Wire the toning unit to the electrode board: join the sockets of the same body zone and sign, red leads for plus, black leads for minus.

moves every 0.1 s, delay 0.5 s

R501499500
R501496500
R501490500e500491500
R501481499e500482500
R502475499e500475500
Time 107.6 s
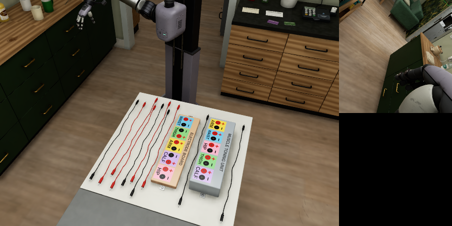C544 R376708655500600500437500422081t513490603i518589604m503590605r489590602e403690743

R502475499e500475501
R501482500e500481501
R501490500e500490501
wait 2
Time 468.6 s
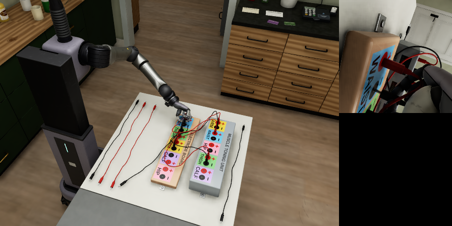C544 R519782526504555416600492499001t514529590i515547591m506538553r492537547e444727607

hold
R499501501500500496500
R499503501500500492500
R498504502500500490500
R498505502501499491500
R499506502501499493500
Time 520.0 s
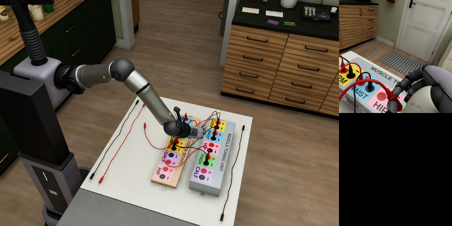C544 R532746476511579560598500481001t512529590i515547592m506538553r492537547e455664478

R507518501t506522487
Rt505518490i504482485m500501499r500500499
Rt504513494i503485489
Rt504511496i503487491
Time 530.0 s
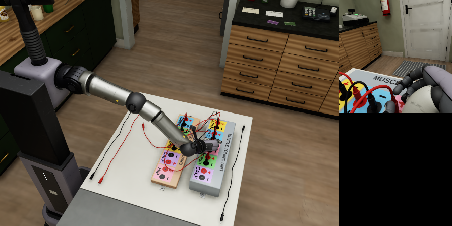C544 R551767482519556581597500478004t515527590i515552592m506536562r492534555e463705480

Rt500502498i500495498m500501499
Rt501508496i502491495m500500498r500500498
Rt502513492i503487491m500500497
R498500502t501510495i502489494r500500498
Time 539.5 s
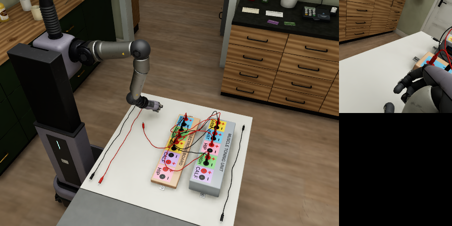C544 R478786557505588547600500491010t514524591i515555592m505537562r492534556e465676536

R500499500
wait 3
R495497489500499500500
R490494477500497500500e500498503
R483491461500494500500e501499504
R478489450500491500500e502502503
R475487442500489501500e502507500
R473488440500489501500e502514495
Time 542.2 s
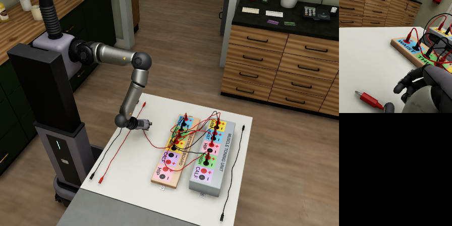C544 R464786522495588547599500510010t514524591i515555592m505537562r492534556e466689532

R499508503
hold
R499502501
hold
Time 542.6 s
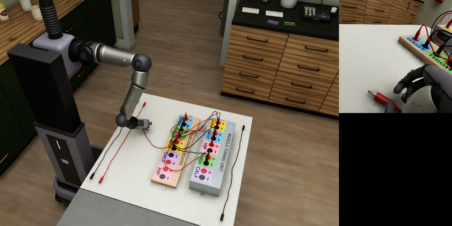C544 R463792528495588546599500511010t514524591i515555592m505537562r492534556e466691532

hold
hold
Rt500504500i500495500
hold
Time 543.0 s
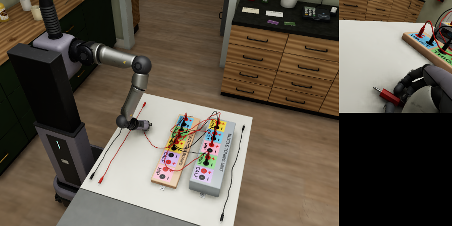C544 R463795529494589546599501511010t514524591i515555592m505537562r492534556e466694531

Ri501495500
Rt500502500i501495500
Ri501495500
Rt500498499i500499499
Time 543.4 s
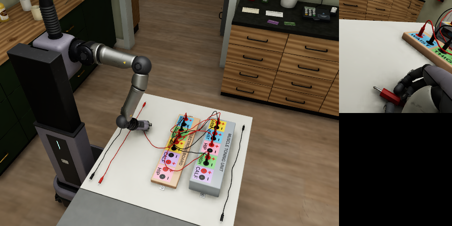C544 R463795529494589546599501511010t514524591i515555592m505537562r492534556e466694531

Rt501508495i501492494m500500499r500500499
Rt502518489i503484488m500500497r500500497
Rt504523485i505480484
Ri505481486m500500497
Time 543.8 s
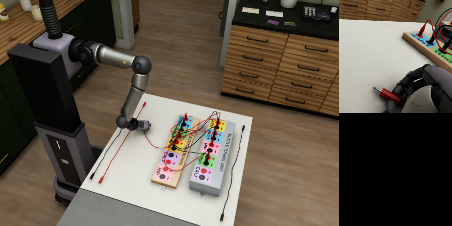C544 R463795529494589546599501511003t515527591i515550592m505537562r492534556e466694531

Rt503520489i504482489m500500497r500500498
Rt502515492i503486492r500500498
Rt501511495i502489495m500500497r500500498
Rt501510495i502490495r500500498
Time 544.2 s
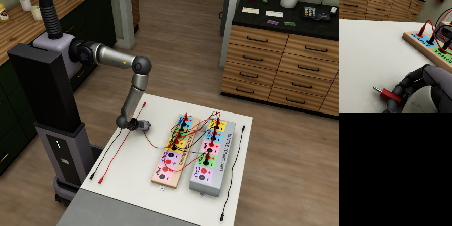C544 R463795529494589546599501511001t515528589i516547590m505537561r492534554e466694531

Rm500500498r500500498
Rm500500498r500500498
R500498500
R500492500
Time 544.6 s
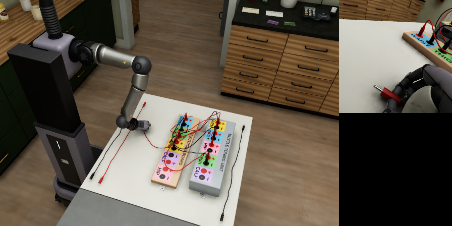C544 R463795529494589546599501511000t515529590i516547591m505537557r492534551e466694531

R500483500t502511494i502490494m500501499r500501499
R500471496498500500500
R501462490496500500500
R502460478491500500500e500467513
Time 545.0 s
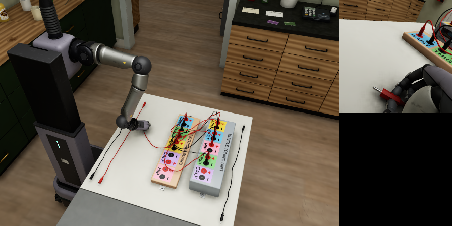C544 R463795529494589546599501511001t514529590i516547591m505537554r492534549e466694531

R503464466486500499500r500501499e500472514
R504470457482500499500
R504475454479501499500
R503478453478501498500
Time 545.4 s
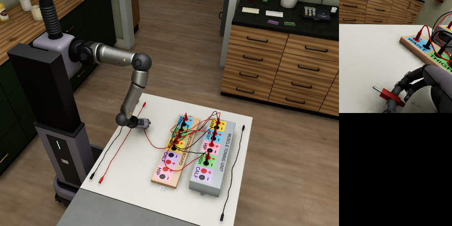C544 R463789528494589545599501511001t515529590i516547591m505538553r492535548e466690532

R503480455477501498500
R502482457477501498500
R503483459476501498500e501495509
R502484460476501498500e501496508
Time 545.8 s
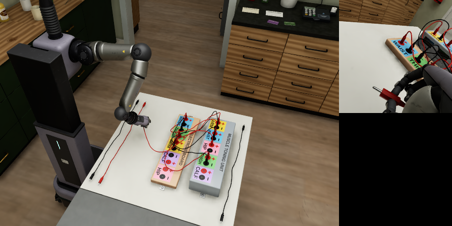C544 R464778516495595531599502511001t515529590i516547591m505538553r492536547e466680536

R502485461476501498500e501497507
R503485462476501498500e501497506
R503485462476501499500
R505485462477501499500
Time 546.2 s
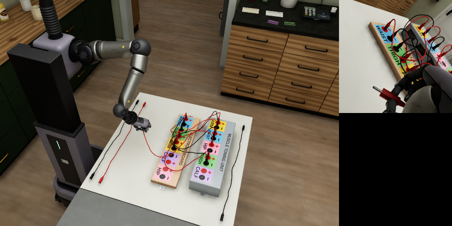C544 R466772501497600506600502509001t515529590i516547591m505538553r492536547e466676538

R507486462477501498500
R510487462476501498500
R513488463476501498500
R518489464476501498500
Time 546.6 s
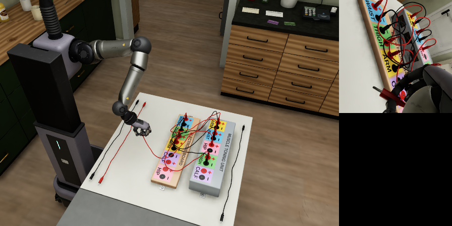C544 R467767487499598480600502507001t515529590i516547591m505538553r492536547e466675541

R523490465476501498500
R531492469476501498500e503509502
R537496473477501498500t503512494i502489493r500501500e503511501
R542504478478500499500t503515492i502486491e503515498
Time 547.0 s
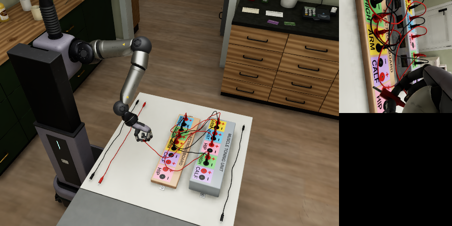C544 R470763473501589455600502506001t515529590i516547591m505538553r492536547e466675541

R542513481479501499500t503517490i503485489e503522493
R536523486482501499500t503519488i504483488
R526529490486501499500t503521486i504481485
R516530495491500499500t504523484i505479483
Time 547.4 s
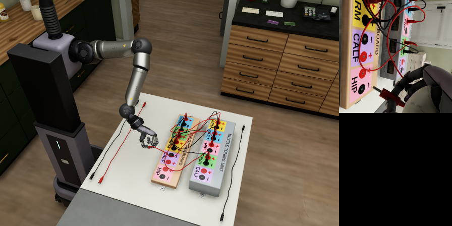C544 R478760461502574433600501504001t515529590i516547591m505538553r492536547e467677541

R509526498495500499500
R504517500t502519488i504482487m500500499
Rt501515491i503485490m500501498r499501499
Rt500511495i502489494
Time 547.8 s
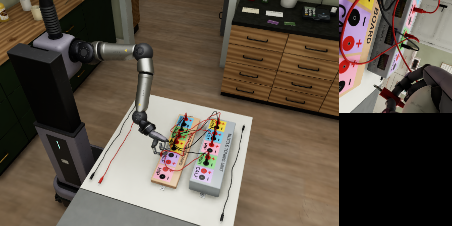C544 R491764454502558418600501503001t516529590i516547591m505538553r492536547e468682540

Rt501510495i502490494r500500499
Rm500500501
hold
hold
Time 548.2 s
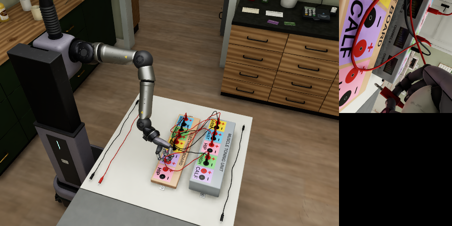C544 R494772453502553415600501503000t516529590i516547591m505538553r492537547e468689536

hold
R501506498499499501500
R503512496498499503500
R504517495498499504500
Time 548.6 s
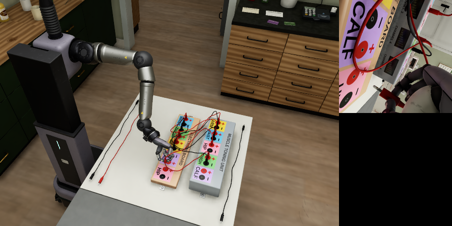C544 R494772453502553415600501503002t515529590i516547591m505539552r491537546e467690535

R504517496498499505500
R503514498498499504500
R501510500
R500506501
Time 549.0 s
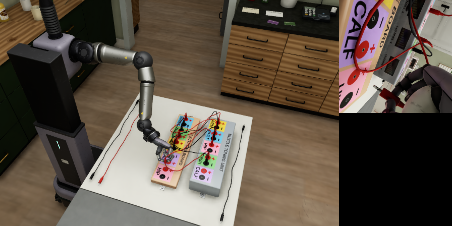C544 R495773452502552415600501504002t515528590i516547591m505539552r492537546e467690535

hold
hold
hold
hold
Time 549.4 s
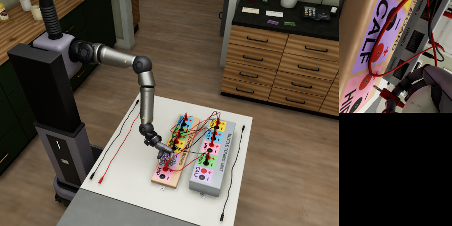C544 R496779451501551414600506505002t515528590i516547591m505539552r492537546e467695532

hold
hold
hold
R499498501
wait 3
R499502502501500501500
R499505503501500502500
R499505503501500502500
R499503502
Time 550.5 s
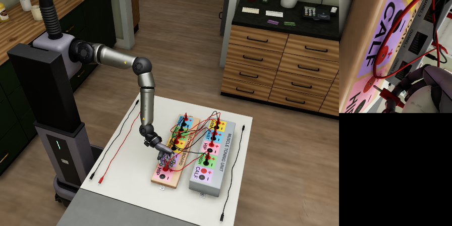C544 R496780451501550414600507505002t515528590i516547591m505539552r492537546e466696532

hold
Rt501512493i502489493m500499500r500500501
hold
hold
hold
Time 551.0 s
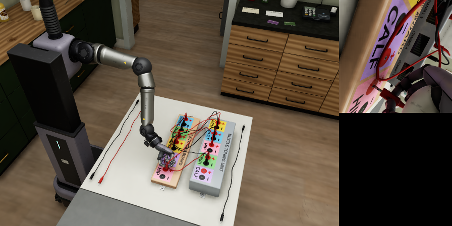C544 R496781451500551414600508505002t515528590i516547591m505539552r492537546e466696531

hold
R498500501
R498501501501500500500
R498501502501500499500
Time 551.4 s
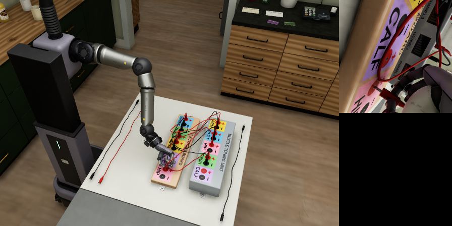C544 R496782451500551414600509505001t515529590i517547591m505538552r492537546e466696531

R497501503501500497500t502513493i501487492
R496500504501500495500t503516491i502485490
R496500504501500493500t503518489i502483488
R496500505501500492500t504520487i504481486
R496500505500500491500t504522485i505480484
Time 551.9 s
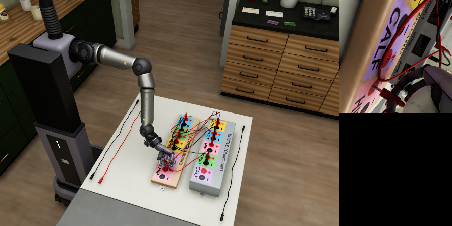C544 R496782451500552414600508505001t515529590i517547591m505538552r492537547e466696531

R496500505t504523484i505479483
R498500504500500496500
hold
hold
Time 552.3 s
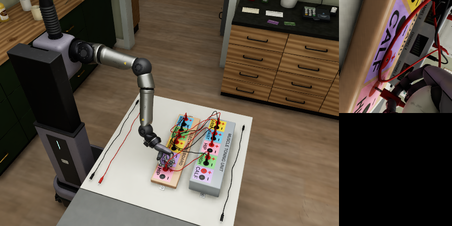C544 R495782452502553415600504505001t515529590i516547591m505538552r492537547e466697531

hold
hold
hold
R499502502501500496500
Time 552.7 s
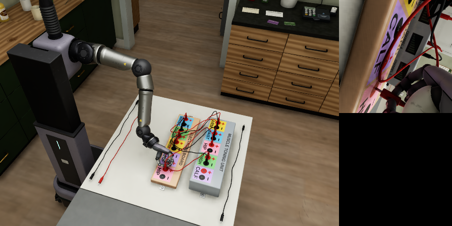C544 R494782453506552415600496505001t515529590i515547591m505538552r492537547e466698531

R499503502501500492500
R498504502501500491500
R498505502501500491500
R498506502
R498507502500500496500
R498508502
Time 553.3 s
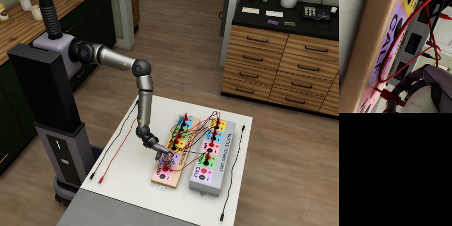C544 R494782453507552415600494505000t514529590i515547592m505538552r492537547e466698530

R497507501
R497508502
R497508503
R498509503
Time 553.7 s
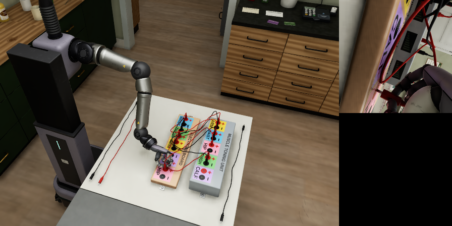C544 R494783453512552415599485505000t514530590i515547592m505538552r492537547e465700529

R499509503
R500509502
R499508500
R498509501
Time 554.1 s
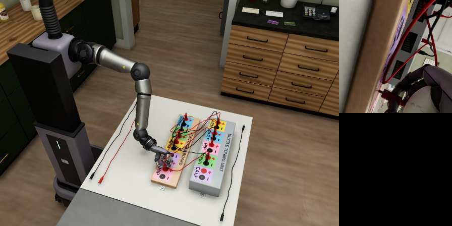C544 R494784453513551415598483505000t513530590i515548592m505538552r492537547e465702528

hold
hold
R498502501
R499497501t505517489i504482487
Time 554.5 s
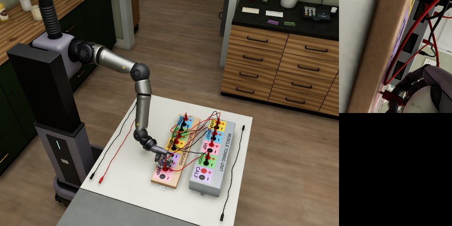C544 R494784453513551415598483505000t512530589i515548592m505538552r492537547e464702528

R499496501500500500500t502506497i502493497
R499496501t500499500i500501500
Rt499498500i499502500
Rt499497500i498503500
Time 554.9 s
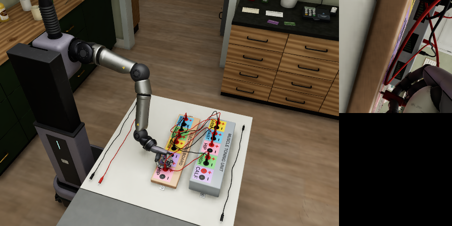C544 R494784453513551415598483505000t511530589i515548592m505538552r492537547e464703528

Rt499496499i499503499
Rt501495500i499506499m500499504r500498504
Rt502497501m500500505r500499504
R500498501t503499501i500502500m500500506r500499504
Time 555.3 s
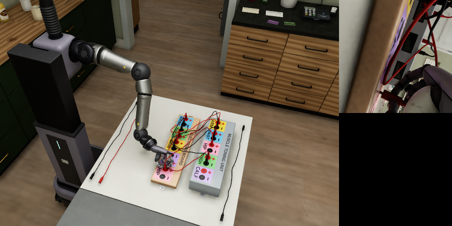C544 R494784453513551415598483505002t512529590i516549592m505538552r492537547e465702529

R500496501500499503500t502500501m500500505r500499504
R500493502500499506500m500500504r500499504
R500491502500499510500m500500503r500499504
R500490503500499511500
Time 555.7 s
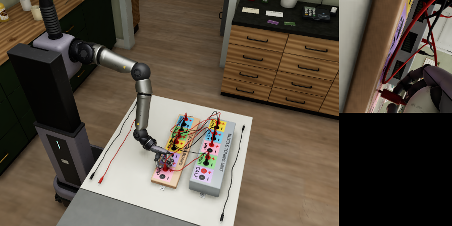C544 R494784453513551415598483505009t512524589i515554591m505537554r492536549e465702529

R500489503500499511500
R500491503500499509500
R500493502500499506500
hold
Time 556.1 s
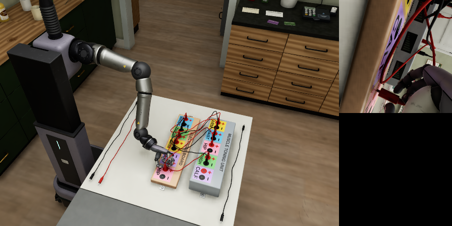C544 R494782453512552415599487506010t514524590i515555591m505537561r492534554e465700529

hold
hold
hold
R499499500499500500500
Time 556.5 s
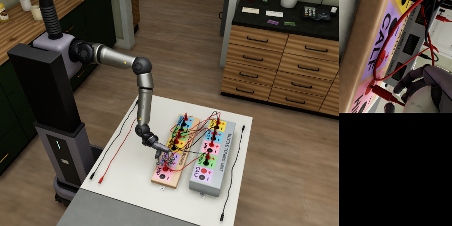C544 R494780453507553415600499507010t514524590i515555591m505537562r492534555e466696531

R499499499t500504500i500496500
Ri500495500
Rt500504500
Ri501495500
hold
Rt500502500
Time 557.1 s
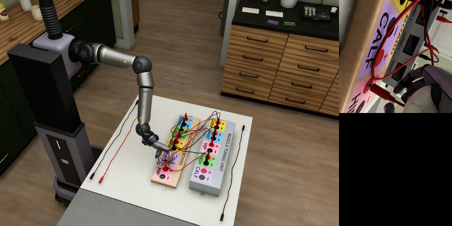C544 R494779453506553415600500508010t514524590i515555591m505537562r492534555e466695532

Rt501499499i500498499
Rt501505497i501493497m500500499r500500498
Rt501511494i502488493m500500497
Rt502514493i503487492r500500497
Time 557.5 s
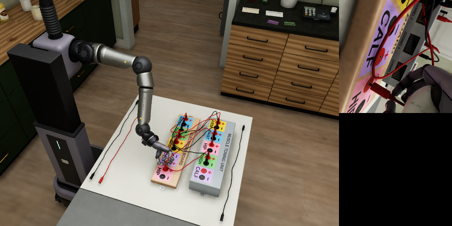C544 R494779453506552415600500508002t514528591i515549592m505537562r492534555e466695532

Rt502514493i503486491m500500497
R499500502t501512493i502487492m500500497r500500498
R499502502t501510495i502489494r500500498
R498504502t501508496i502491495m500500497r500500498
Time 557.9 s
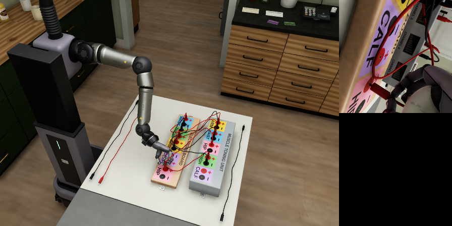C544 R494779453506552415600500508000t515530589i516546591m505537561r492534554e466695532

R498505502500500500500t501506497i501493496r500500498
R498506502t501504498i501494497m500500498r500500498
R498507502t501503499i501495498m500501498r500501498
R498508501t501502499i501496498m500500499
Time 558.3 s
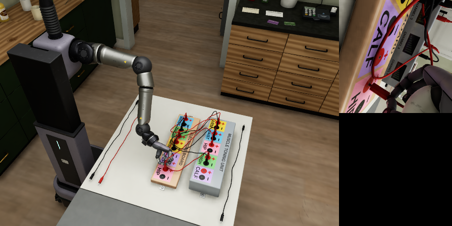C544 R494779453506552415600500508000t515531590i516545592m505537557r492534552e466695532

R498510501i501497499m500500501r500501500
R498511501t500501500m500499503r500500502
R498512501m500499503
R497513500m500500503r500499503
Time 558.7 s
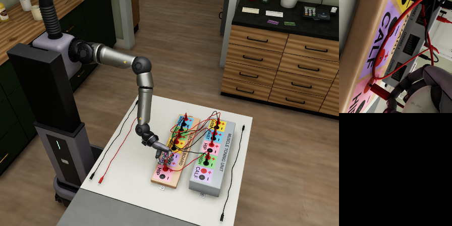C544 R494779453507552415600500508000t514531590i516546592m505537555r492534549e466695531

R496513500t500501500i500498500m500500503
R495511499r500500502
R494511501
R496512501i501497500
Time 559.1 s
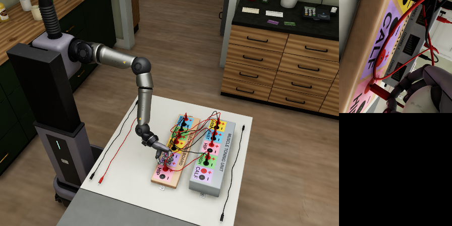C544 R494780453507551414600499508000t514530590i516545591m505537556r492535550e466696531

R497513501t501502499i501495499
R497513500m500500498r500500498
R497513499
Rm500500498
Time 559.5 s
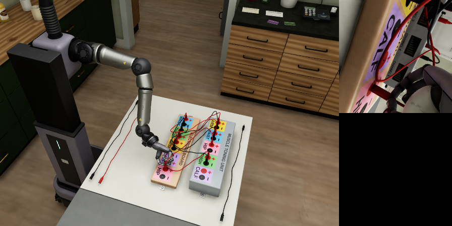C544 R494781453508551414600499508000t514531590i516546591m505537559r492534552e466697531

R496513498t501503499i501495498m500500498r500501498
Rt501504499i501494498m500500498
R496513499t501505498i501493498m500500498r500501498
R496513499t501507497i501491497m500500498r500501498
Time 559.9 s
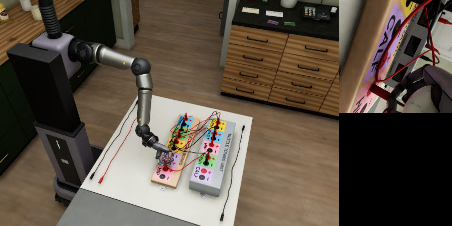C544 R494781453508551414600499508000t514531590i516546591m506537558r492535552e466697531

Ri502490496m500501498
R497509499t501506497i501492497m500500499
R498503500500500500500t501501499i501499499m500500503r500498503
R499500501t500495501i499506501m500499507r500498506
R499499501t500493502i499509501m500500508r500500506
R498496506t500492502i498510502r500499505
R495490514t500496501m500500502
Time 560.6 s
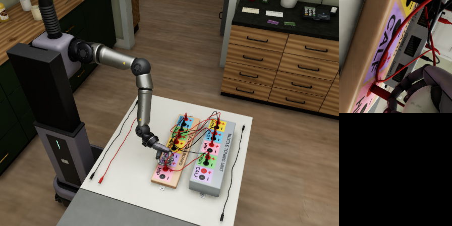C544 R495781453508551414600499508000t514531589i516546591m506537554r492536548e466697531

R486480522i500502500m500500501e506479516
R475468526500501500500i500499500
R467458524501502500500
R463452521503504500500
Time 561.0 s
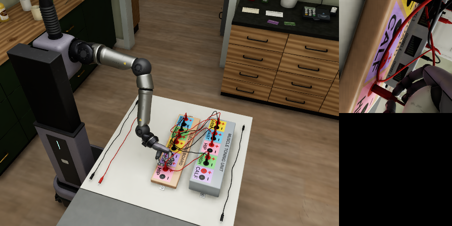C544 R494781453508551415600499508005t514526591i515552591m506536561r492535553e466697531

R459450514505506499500
R456451507507508499500e499467524
R450462499508509499500
R445480491508510500500
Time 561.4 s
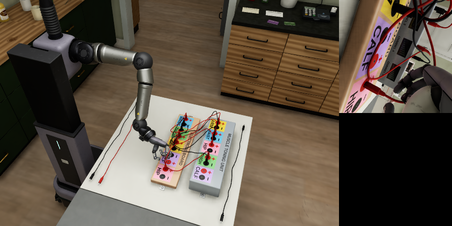C544 R489774459507551414600499508010t514524591i514556592m506536562r492534555e467691535

R441498484508511500500
R440511479509511499500
R440518478509511499500
R440521477509511499500
